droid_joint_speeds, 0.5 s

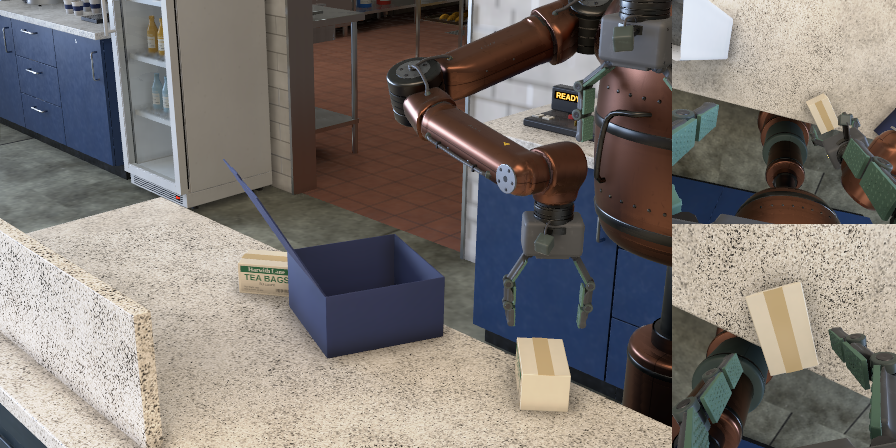R joints 66 37 -77 103 -108 82 35, 407 -42 144, 0 0 -100, 68 -73 0, 104. L joints 97 60 -65 114 112 -98 77, 501 142 496, 0 0 -100, 0 -100 0, 138. Torso joints 679. Camera 1625 819 880, -61 -70 -36, -75 66 -2

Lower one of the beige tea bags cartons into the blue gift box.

[-0.01, 0.00, -0.01, -0.01, -0.01, -0.01, -0.01, 0.25, 0.00, 0.00, 0.00, 0.00, 0.00, 0.00, 0.00, 0.00, 0.000]
